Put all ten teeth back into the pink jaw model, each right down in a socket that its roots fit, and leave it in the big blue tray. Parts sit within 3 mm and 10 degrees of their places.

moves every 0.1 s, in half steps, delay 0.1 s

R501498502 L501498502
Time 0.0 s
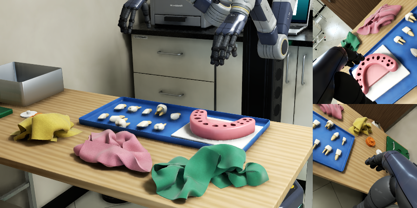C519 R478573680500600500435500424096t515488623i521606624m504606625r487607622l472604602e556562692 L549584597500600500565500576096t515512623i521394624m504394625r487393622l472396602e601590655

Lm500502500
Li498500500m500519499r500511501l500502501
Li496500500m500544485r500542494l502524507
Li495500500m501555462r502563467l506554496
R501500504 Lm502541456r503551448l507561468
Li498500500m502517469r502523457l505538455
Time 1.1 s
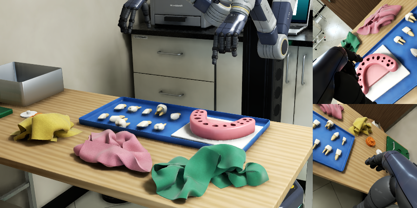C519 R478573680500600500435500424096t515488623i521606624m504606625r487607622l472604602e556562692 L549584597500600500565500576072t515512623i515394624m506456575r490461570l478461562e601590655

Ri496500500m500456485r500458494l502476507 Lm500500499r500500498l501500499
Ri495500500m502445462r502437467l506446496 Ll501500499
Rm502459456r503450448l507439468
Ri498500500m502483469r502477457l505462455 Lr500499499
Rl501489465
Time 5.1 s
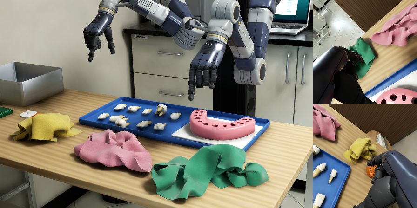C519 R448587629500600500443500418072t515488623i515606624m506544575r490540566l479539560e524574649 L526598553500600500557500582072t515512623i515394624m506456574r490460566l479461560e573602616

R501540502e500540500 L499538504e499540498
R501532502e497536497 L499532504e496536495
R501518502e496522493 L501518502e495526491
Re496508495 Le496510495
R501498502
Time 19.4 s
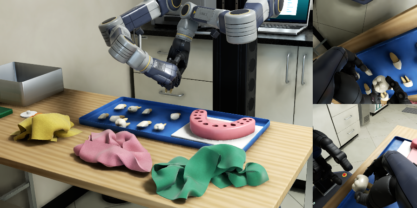C519 R505610615513577562598500478017t515525624i515569625m506545563r490542556l478542551e457571661 L508606627456544422502414450031t515485624i516422625m506457575r490460566l478461560e559558586

L494512471
L495512476t500499500
L497510482t500495500i500504500m500500499r500500499l500500499
L498508486t500496500i500503500m500500499r500500499
L499504490t500497500
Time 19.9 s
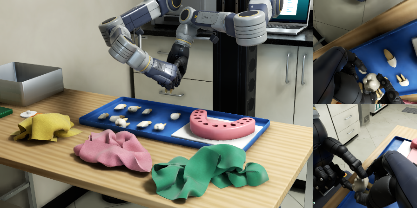C519 R505610615513577562598500478017t515525624i515569625m506545563r490542556l478542551e457571661 L506609620456544422502414450028t515483624i516424625m506457574r490460566l478461559e566559584

L500502494t500493499i500507499m500500498r500500498l501500499
Lt500499500i500501500m500500501r500500501l501500500
Lt500495500i500505500m500500499r500500499
L501500502t500502501i500501501m500500501r500500501l500500501
Li500503500m500500501r500500501
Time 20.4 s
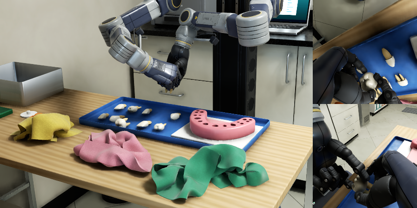C519 R505610615513577562598500478017t515525624i515569625m506545563r490542556l478542551e457571661 L506610618456544422503414450022t515479624i516428625m506457573r490460565l479461559e567560583

Li500504500
hold
Lt500501500i499501500
Lt500494499i500502499r500500499
Lt501489498i501506498m500500497r500500497l500500498
Lt501487498i501510498l501500497
Rt500508498i502491498 Lm500500497r500500497
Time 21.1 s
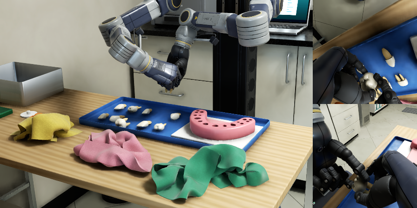C519 R505610615513577562598500478017t515525624i515569625m506545563r490542556l478542551e457571661 L506610618456544422502414450019t515478624i516431625m506457573r490460564l478461558e567560583

R500498500t500503499i501497499 Li501510498m500500497r500500497l501499497
R501494498t500499500i500501500 L501498504i501511498m500500497r500500497
R500490492t500498500i499502500 L503494512m500500497r500500497l500500498
R498484484t500497500i499503500 L506490521t500489498i501510498m500500497r500500497l500500498
R495478476t500496500i500505500m500500501r500500501 L509484531
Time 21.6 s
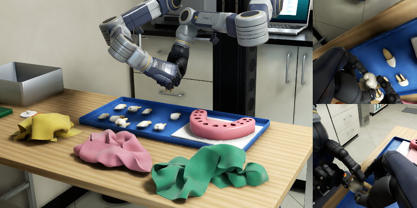C519 R504609613514577562598500478020t515523624i515570625m506545563r490542556l478542551e457571660 L506609620456544422502414450019t515478624i515432625m506457568r490460560l479460554e567559583

R494476471498500501500t500492500i500507500m500499505r500498503l500500503 L509478539501500502500m500500497r500499498l500499498
R495480476492502502500t500494500m500500506r500498506l500499504 L513478538505494503500
R498486486487502504500t500501500i500499500m500500506r500499504l501498506 L519480536510488505500
R499486490477502507500t500503500m500500506r500500503 L525478543517482508500t501489498m500499498r500499499l500499499e486508508
R499482488471504508500m500499505r500500502l500500502 L532472547523476508500e487494506
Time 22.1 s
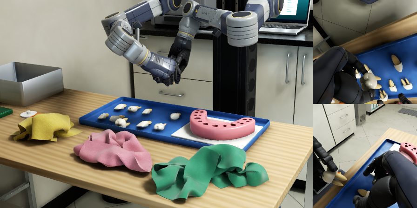C519 R503604607513582556597501477027t515518624i515576625m506544570r490540562l478540556e460566656 L510604629459547422508417445018t515478624i515432625m506457565r490459558l478459552e560560586

R498482486469506509500r500500502l500500502 L540464547526474509500e490468503
R501486483467506507500m500500502r500500502 L547460541524474512500m500499499r499499499l500500499e500446494
R506496486467504507500r500500502 L555458524524472512500
R512506490467504509500r500500502e475502528 L559460504526472509500e556462471
R515516500469506509500l501499501e473510535 L557466475526474509500e598480457
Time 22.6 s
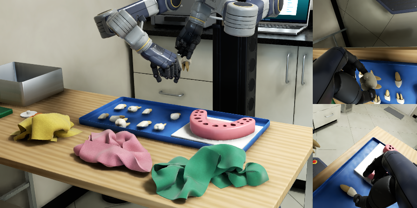C519 R503602601508596529596500473025t515519624i515574625m506543574r490540565l478540559e453564662 L523595639472562427531434432019t515478624i515432625m506455562r490458556l478458551e559553586

R515522508469506507500e471520544 L551472452526474509500
R514526513467504507500e473524545 L538484437526472509500
R510526514467504509500 L527492428524472510500
R508524514469504509500 L518500424524474510500
R508526514469504507500 L510506424524474510500
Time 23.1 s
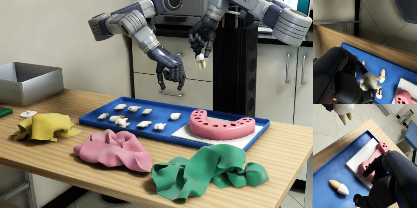C519 R506609602500600499595500468025t515519624i515574625m506543574r490540566l479539560e445569674 L534590624482576438554455429019t515478624i515432625m506455562r490458556l478458551e595559578

R508526514467506507500 L503512424524474510500
R508528512467506507500 L497516424524474512500
R506528513469504509500e490526546 L491522426524472512500e551570546
R505528511469504509500e494526545 L488526429524472510500e528562540
R505530511469504507500e499534548 L483528432524474510500
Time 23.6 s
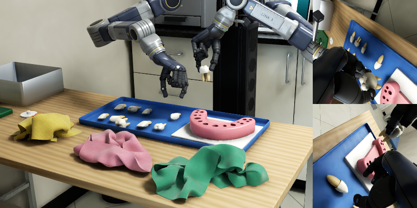C519 R508616604492595469594497465025t515519624i515574625m506543574r490540566l479539560e442577687 L534595603487588454575478437019t515478624i515432625m506455562r490458556l478458551e621579590

R505530511467504507500 L479530435524474510500
R505526509467504509500 L480532443526474509500
R504522507469504509500 L480528454524474510500
R502518506473504508500 L484522465519478509500
R502512506479504506500 L490514478515484508500
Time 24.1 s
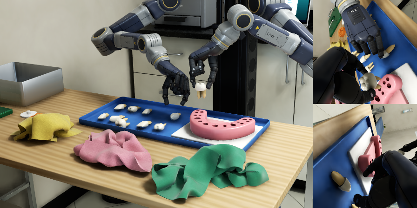C519 R508623605484581443592492463025t515519624i515574625m506543574r490540566l479539560e443588700 L529604588488596473589498455019t515478624i515432625m506455562r490458556l478458551e623590597

R501506504488502503500 L495506491508490506500
L499500498
hold
hold
R501514502 L499518504502500501500
R501530502502498499500 L500538506505500503500
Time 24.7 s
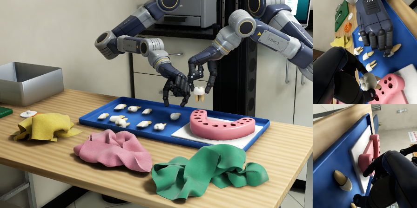C519 R508624605482576438592491462025t515519624i515574625m506543574r490540566l479539560e446593705 L527606586486596477592504460019t515478624i515432625m506455562r490458556l478458551e622593599

R501534502 L502544506
R499530502t500503500i500497500 L501540504e505518519
R501522502t501504499i501495499m500500499l500500499 L501534502e506512515
R501518502t500503500i500497500m500501500l500501500 L501528502
R501512502t500504500i500496500m500500501 L501522502
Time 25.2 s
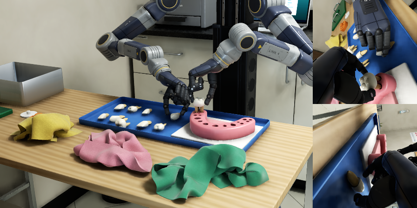C519 R508632605482577438592492463021t515522624i515572625m506543574r490540566l479539560e447595706 L527616587485597480592506460019t515478624i515432625m506455562r490458556l478458551e624599605

R499508502m500500501 L501520502
R501504502t500504500i500496500 L501514502
Rt500504500i500496500l500499500 L501508502t502492499i501508498r500499500
Rt500504500i500496500 L501502502t500497500i500503500
R501498502t500504500i500495500 L501496502t500501500i500499500r500501500
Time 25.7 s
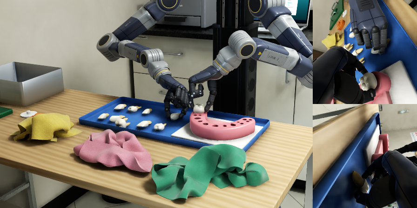C519 R508634605482577438592492463014t515527624i515567625m506543574r490540566l479539560e448596707 L527621587485597480592506460020t515478624i515432625m506455562r490458556l478458551e624601608

R501490502t500499500i500499500 L501482502t500502500i500498500r500501500
R501482502t500504499i500496499m500500499l500500499 L500470500501500502500t500503500i500497500
R501478504497494503500t500508498i501492498m500500497r500500497l501500498 L502470501504502505500t500504500i500496500
R499478504495488505500t501512497i502490497l501501497 L503474503505506511500t500499500i500498500m500501505r500500503l501501504
R499476504493482506500m500500497r500500497 L502472501510510520500m500502507r500501504l500501503
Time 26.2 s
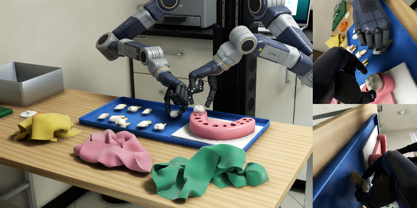C519 R508631605483576437593492464011t515528624i515565625m506543573r490540565l478539559e446594706 L527616587484597481591508460025t515481625i515428626m506455562r490458556l478458551e624600606

R497472505491476507500t501512497i501489497m500500497r500500497l501501497 L501470502514514527500m500501508r500501507l501502505
R498468507490474507500m500500497r500500497 L499466504515516531500m500500506l500501503
R498464507490474507500m500500497r500500497l500500498 L496464507513516532500m500500505r500500504l500500503
R496464509490474507500m500500497r500501497l500500498 L493466510513516532500m500500502l500500503
R495466510490476507500e482438495 L491470513515516531500m500500502r500500502l501500502e488514510
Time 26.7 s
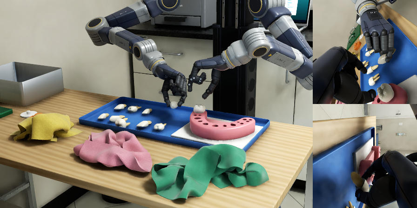C519 R508623606492570429599496486010t515529624i515564625m507544569r490540560l479540555e437576702 L526608588459591495580534451022t515479625i515427626m506456572r490459564l478460557e624604611

R495466512492476509500m500500497r500501497l500501498e490472509 L488472516515516531500
R498466513492474509500e499506519 L486472516515516531500l501500501
R498466513490474507500m500500497r500501498l500501498e502518522 L485476519515518531500
R496466514490474507500e502516520 L483478520515518531500
R496466514490474507500 L481482522515516531500
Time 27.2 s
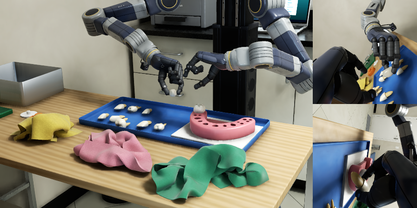C519 R507614608505563422600504509010t515529624i515564625m507544564r490541557l478541552e434569705 L522599592435574515558562447022t515479625i515427626m506457574r490459566l479461559e619609615

R494466516490474507500m500501499r499502499l500501499 L479484523513516532500
R494468516490476507500 L480490524513516532500
R492468517490476507500 L479494527515516531500
R494472514490474509500 L480500526515516531500
R494476514492476509500e498492499 L484504523515516529500
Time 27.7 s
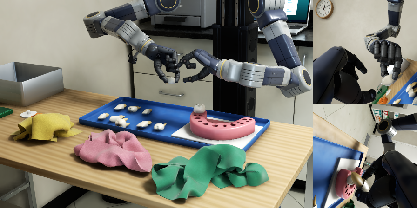C519 R506604612520556419594512532010t515529624i515564625m507545563r489543556l478542550e435572710 L515595599420549535528582450022t515479625i515427626m506457574r490459566l479461559e611614618

R497482511493480506500 L488506518512514526500
R498488507493484504500 L493506512508510521500
R499494504 L498504507505506511500
R501498502499498502500
hold
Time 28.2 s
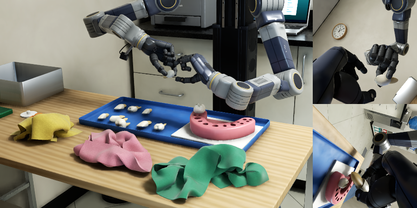C519 R505600614531552420587519546010t515529624i515564625m507545563r489543556l478542550e435572710 L512596603416527548505590457022t515479625i515427626m506457574r490459566l479461559e605616619

R502498501
L501500504
L494502516494496500500
L489506528491492498500e505508519
L487510529494494500500
